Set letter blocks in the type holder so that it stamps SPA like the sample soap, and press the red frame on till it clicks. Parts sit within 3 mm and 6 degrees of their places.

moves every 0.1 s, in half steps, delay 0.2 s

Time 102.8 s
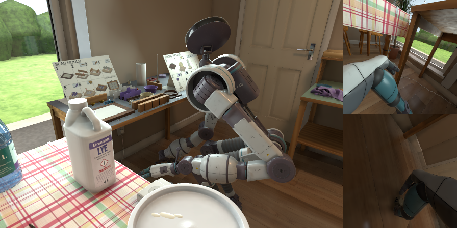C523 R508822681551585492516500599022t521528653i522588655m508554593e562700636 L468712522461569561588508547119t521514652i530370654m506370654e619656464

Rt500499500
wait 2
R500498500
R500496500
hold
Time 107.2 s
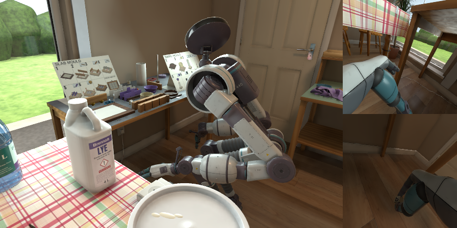C523 R554761683489599497511504599006t521538653i524575655m509555579e665672629 L468712522461569562588508547119t521514652i530370654m506370654e619656464

R572416488507496536500
R570416492504496537500
R570416494504496537500
R565422495506496534500e542396407
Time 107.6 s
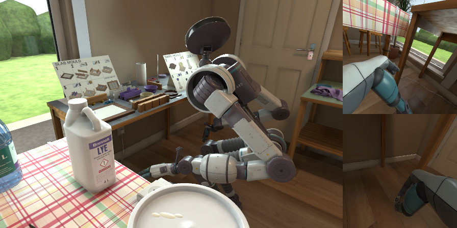C523 R568742680464593501508502600006t521538653i524575655m509555579e687647619 L468712522461569562588508547119t521514652i530370654m506370654e619656464

R558430497505496529500e526414416
R545446498503498522500e512440432
R530464500503500516500e506462445
R517480499501500511500e500482464
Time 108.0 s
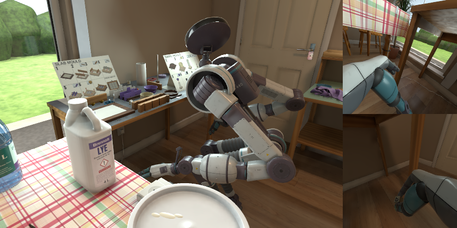C523 R581724680443582502504501600006t521538653i524575655m509555579e697624603 L468712522461569562588508547119t521514652i530370654m506370654e619656464

Re498496480
hold
hold
hold
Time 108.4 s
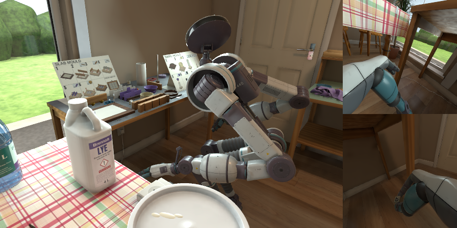C523 R585719680437578502504500600006t521538653i524575655m509555579e698618595 L468712522461569561588508547119t521514652i530370654m506370654e618656464

R500498500 L500498500
R500492500t502507498m500501500e498500487 L500492500e503496505
R500486500e496500480 L500484500e505492510
R500478500e496494480 L500478500e505486510
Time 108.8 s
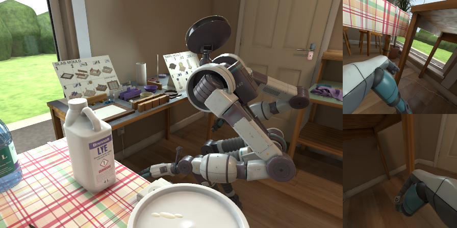C523 R585719680437578502504500600006t521538653i524575655m509555579e698618595 L468712522461569561588508547119t521514652i530370654m506370654e619656464

R500472500e499488485 L498472499e503482510
R500466500502500501500e502480488 L498466499e505476510
R500462500e502476488 L500462500e506472508
R500456500e504474489 L500456500e506468506
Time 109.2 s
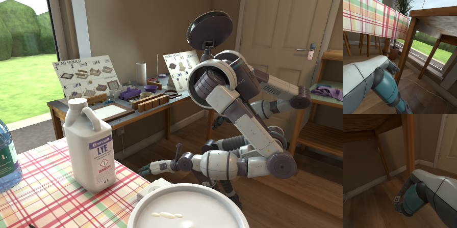C523 R585714680437578502504500600007t522538653i524575655m509556579e697617591 L468707523461568562588508547119t521514652i530370654m506370654e619653466

R499450502e503468491 L500450500e506468506
R499448502e505466491 L500446500e506466506
R500452500e504468493 L500452500e504466506
R500454500e503468492 L500456500e503468505
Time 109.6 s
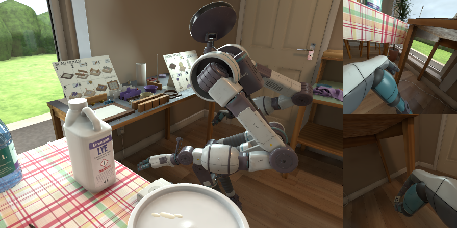C523 R585703680437577503504500600007t522538653i524575655m509556579e698611589 L468696523461569562588508547119t521514652i530370654m506370654e620646468

R500458500e503472492 L500458500e503468505
R500460500e502472494 L500458500e503468505
R498458499e502470494 L499460502e503468505
R498454499e502468494 L499456502e503468505
